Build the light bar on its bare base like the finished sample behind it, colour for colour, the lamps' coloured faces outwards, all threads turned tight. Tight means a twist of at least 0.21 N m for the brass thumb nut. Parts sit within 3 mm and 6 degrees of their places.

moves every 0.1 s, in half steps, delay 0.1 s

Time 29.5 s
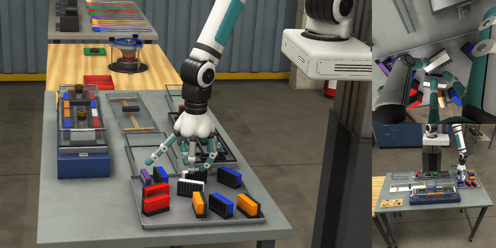C520 R512668627500600500552500415038t500473647i613463629m516522646r484522646l388464630e556522668

R503526503t500509500m495494500r505494500
R503514501t500506500m494492500r506492500
Rt500501500m499498500r503496500
Rt500505497m499497498r501498498
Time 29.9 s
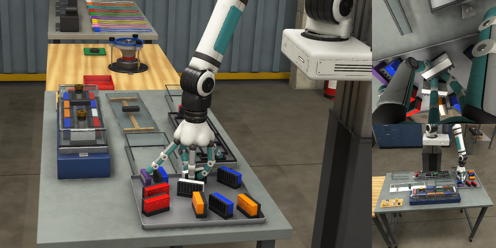C520 R512673627500600500552500415026t500479648i613463629m512517647r488518647l389464631e554526667

Rt500513493i497501503m496493495r503494495l501500501
Rt500518489i494502505m493488492r507489492l504501503
Rt500518490i492502507r507487492l507502505
Ri494502505m494487493l506502505
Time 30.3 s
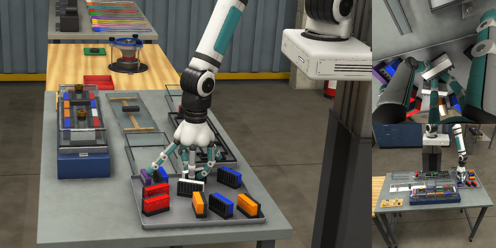C520 R512673627500600500552500415024t500481646i609465633m511517646r489518646l392465634e554526667

R502494504i494502505r506488493l506502505
R502482504i494502504l506502504
R502466504500504500500i495502503r505488494
R506456508500518500500
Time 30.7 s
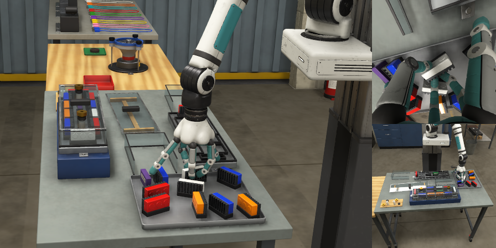C520 R512671627500600500552500414024t500481646i601467639m511517646r489517645l400467640e555525667

R509454516502536499500i495502503r505487494l505502503
R511462521502554499500i493502504m495487493l507502504
R514474527504568498500
R514484529504576500500i495502503l504501502
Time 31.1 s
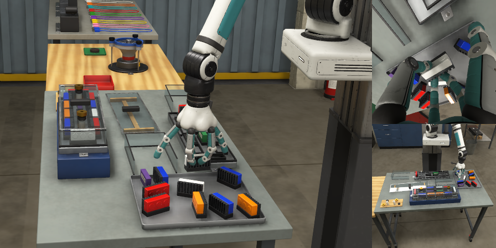C520 R513663630500600501523501403024t500481646i595469643m511517646r489517646l406469643e558518670

R517488530504578500500i496501502r505487493l503501501
R517490530503578503500
R515494531503578503500l502501501
R515494531503578503500
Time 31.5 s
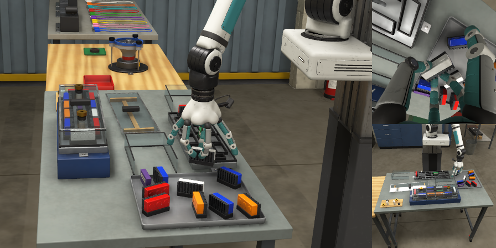C520 R517661636501600504465504406024t500481646i590471645m511517646r489517646l410471645e560515673

R517496530505578502500
R517496530505578502500
R517496530503578503500i499501500m496486493r504487493
R515496531504578505500
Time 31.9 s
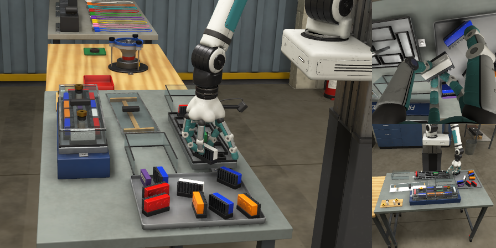C520 R520661643502600507419505442024t500481646i590471645m511517646r489517646l411471645e560512675

R517498530504578505500
R516498528505578507500
R515498531505578507500
R515498531505578507500
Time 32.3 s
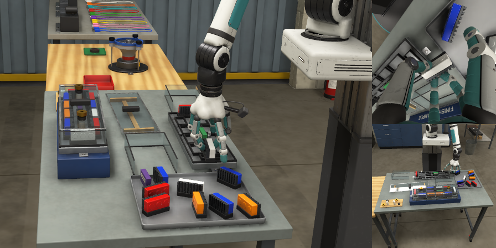C520 R523660649502600509400502496024t500480646i589471645m511517646r489517646l411471645e561510677

R517500530505578507500
R517500530505578507500
R517500530506578508500t500517491m496486493r503487494
R516500528506576508500
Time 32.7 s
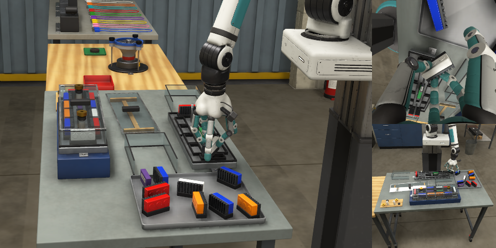C520 R526661655503599511415496552024t500480646i589471645m511517646r489517646l411471645e562509678

R516500528504576509500
R514502527504570509500
R513504525506562508500
R511504521505552507500
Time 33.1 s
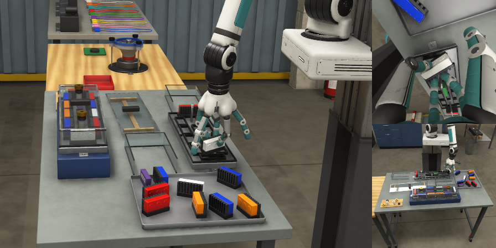C520 R529662660503599513454489588024t500480647i589471645m511516646r489517646l411471645e562508680

R510506518502542506500
R507512512502526504500
R505516507501514502500
Rt500518490m497486493r502487494
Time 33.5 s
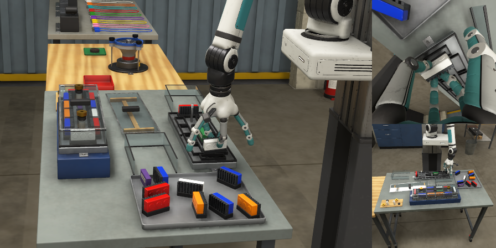C520 R530664664504599515479486597024t500480647i589471645m511516646r489517646l411471645e561508680

R501500502
hold
hold
R501500502496500502500
R499502503493500503500
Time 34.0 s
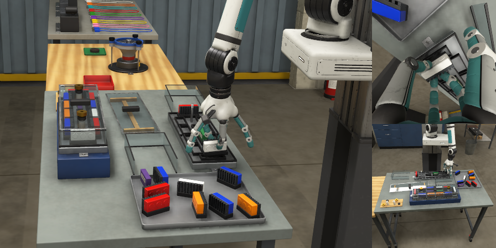C520 R530665663503599515481486597024t500480647i589471645m511516646r488516646l411471645e560509679

R499504503493502503500
R500506504
R500506500498500501500
R498504496
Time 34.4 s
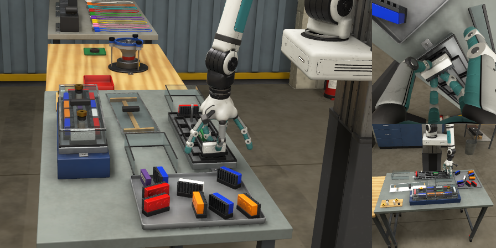C520 R530666664502599511482490598024t500480647i589471645m511516646r488516646l411471645e559509680

R498502494497500499500m498485493r502487494
R500502500490500502500
R502504506482500503500
R503506507478500505500
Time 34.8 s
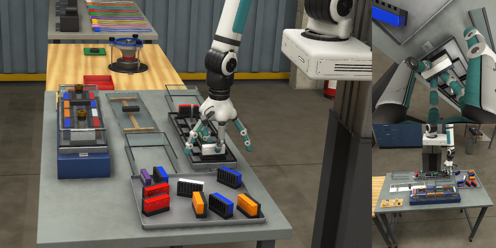C520 R529668663502600506482494598024t500480647i589471645m511516645r488516645l411471645e559510680

R502506510481500506500
R503506507
R502506506
R502504504
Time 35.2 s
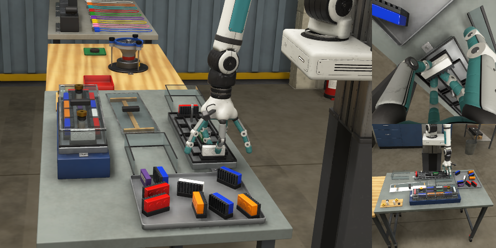C520 R530669664499600496482504598024t500480647i589471645m511516645r488516645l411471645e557510684

hold
hold
Rt500510495m498493497r501493498
R503498503t500501500m500499500r500499500
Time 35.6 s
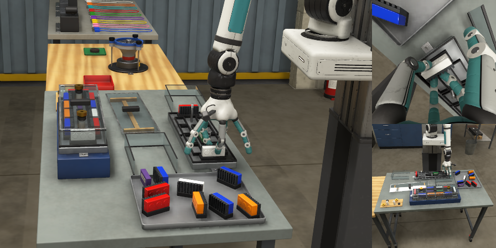C520 R530670664499600496482504598024t500480647i589471645m511516645r488516645l411471645e556510684

Rt500499500m501500500r499500500
R503500501m501500500r499500500
Rt500500499m501500499r499501499
Rt500499499m501501499
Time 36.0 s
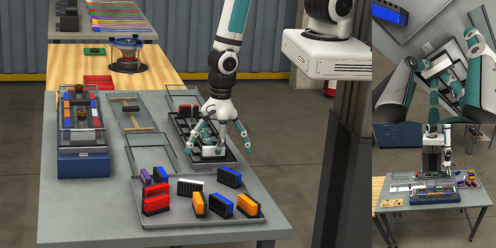C520 R530670664499600496482504598027t500478647i589471645m512517646r488518646l411471645e557510684

R503498501t500496500m503503500r497503500
R502494499t500496500m503503500
R503480501t500498500
R503462501498498501500t500498500i507498497l493498497
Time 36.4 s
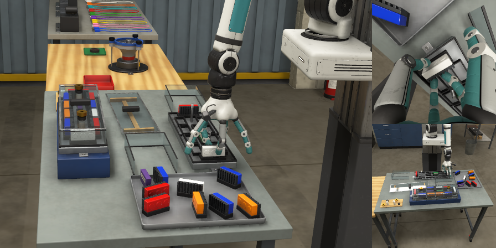C520 R530669664499600496482504598035t500474647i589471645m514520645r485520646l411471645e557510684

R502438499498492501500i515495491m501501501r499501501l487496492
R504422494500482500500i516495491m501501501l486495491
R507430480503460501500i514495490m501501501l487496491
R509454466503436503500i510496492r500501500l489496492
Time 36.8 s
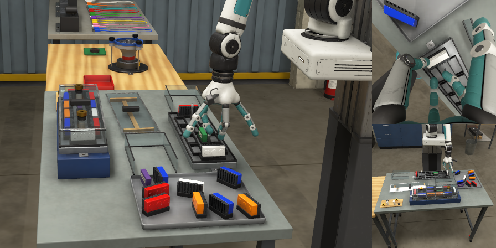C520 R530655663499600495472504596038t500473647i604467637m515521646r484521646l398467638e565501689

R508478457503422503500l492497493
R508492457503420501500i504499496
R511498459503420501500
R511498459501420502500
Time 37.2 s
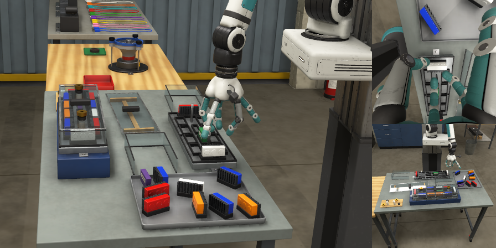C520 R532651653499600497424501565038t500473647i611464630m516522647r484522646l389464630e570499687

R511498459501420502500l499500499
R511498459501420502500
R511498459503420501500
R513500458503420501500
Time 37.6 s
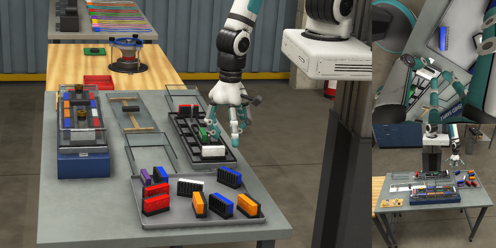C520 R534651644499600498401500510038t500473647i612464629m516522647r484522646l388463629e571500682

R510498457500420500500
R510500457500422500500
R510514461502428499500
R510530467502436499500
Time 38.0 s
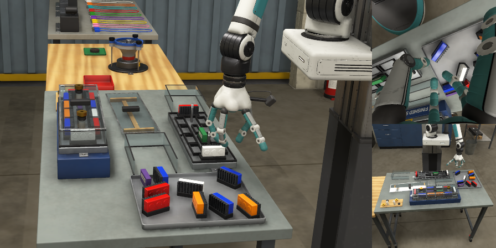C520 R536652634500600499412500453038t500473647i612464629m516522647r484522646l387463629e573502677

R507548480500456500500
R504560490498478501500
R503552497498492501500r499500500
R503534501
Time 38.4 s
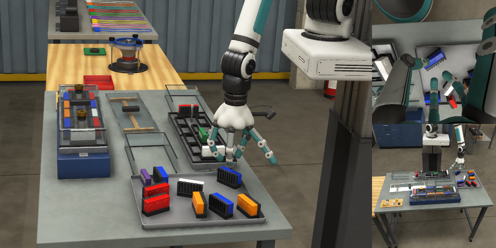C520 R537663630500600500428500430038t500473647i612464629m516522647r484522646l387463629e569510669

R502514504
hold
R501498502500500500500
hold
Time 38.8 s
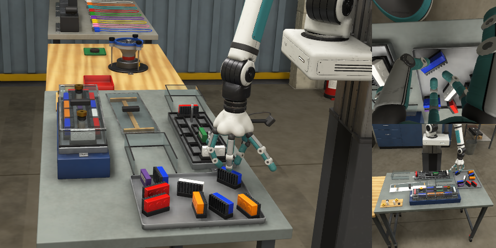C520 R537666630500600500429500430039t500473647i612464629m516522647r484522646l387463629e567513667

R503500501
R503514503
R502526504500498500500t500502500m499499500r501499500
R501530502t500506500m497496500r503496500
